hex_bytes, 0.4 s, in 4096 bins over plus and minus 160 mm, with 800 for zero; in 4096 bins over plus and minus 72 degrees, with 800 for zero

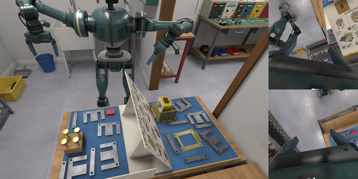R -484 394 728, 0 100 0, 100 0 5, 110. L 121 432 756, -52 85 -7, -37 -31 -88, 110. Base. Camera 693, 3 66 75, 100 -4 0

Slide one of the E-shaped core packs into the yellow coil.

8008008008008008000008BC8647E18058655BF000800800800
